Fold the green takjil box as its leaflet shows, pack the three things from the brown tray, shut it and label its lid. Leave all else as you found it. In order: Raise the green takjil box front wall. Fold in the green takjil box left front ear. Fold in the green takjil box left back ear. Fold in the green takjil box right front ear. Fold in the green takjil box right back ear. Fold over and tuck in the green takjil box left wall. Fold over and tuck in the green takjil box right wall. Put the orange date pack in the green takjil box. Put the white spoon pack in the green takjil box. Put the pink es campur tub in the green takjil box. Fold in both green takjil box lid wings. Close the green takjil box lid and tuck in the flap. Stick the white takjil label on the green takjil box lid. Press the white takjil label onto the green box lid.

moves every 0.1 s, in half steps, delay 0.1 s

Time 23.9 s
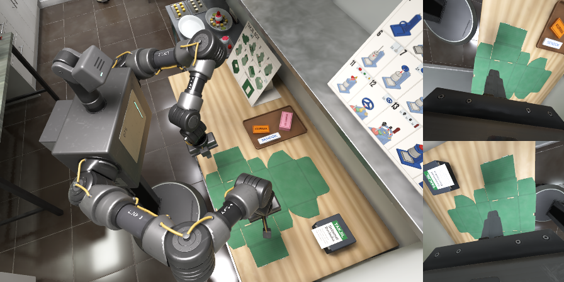C557 R528740318517598506407518469000e475649274 L477740383517598506593482531000e485639426

R500548500e501548502 L500548500e500548500
R500544500e500546500 L500544500e500544500
R500540500e500542500 L500540500e500542500
R500540500e501542502 L500542500e500542500
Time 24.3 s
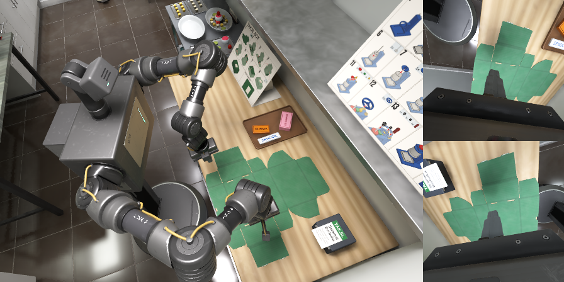C557 R528749318517598506407518469000e475658273 L477749383517598506593482531000e485648426

R500542500e501544502 L500542500e500542500
R500544500e501544502 L500544500e500544500
R500544500e500544500 L500544500e500544500
R498544501e500544500 L500544500e500544500
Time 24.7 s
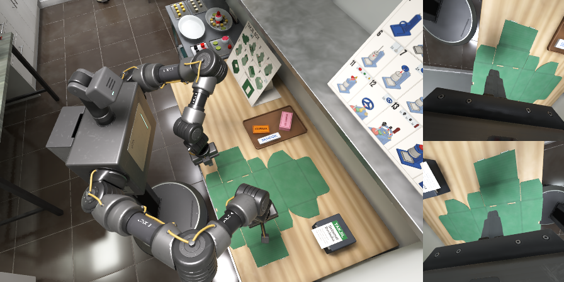C557 R528758317517598506407517469000e475667274 L477758383516598506593483531000e485657426

R498540501e500544500 L498540501e500542500
R498542501e501544502 L498542501e500544500
R500542500e501544502 L500542500e500544500
R500542500e501544502 L501544502e500542500
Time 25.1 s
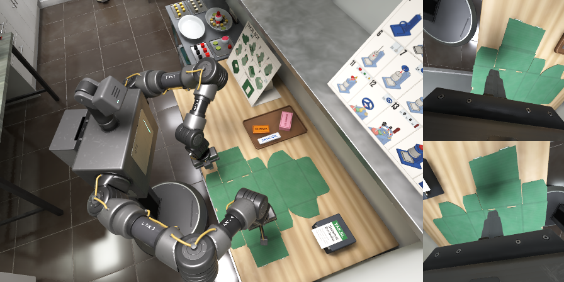C557 R528767318517598506407517469000e475676274 L477767383517598506593482531000e485666426

R500542500e501542502 L500542500e500542500
R500542500e501542502 L500542500e500542500
R500536500e499538503 L500534500e498536501
R500526500e498532501 L498526501e495528504
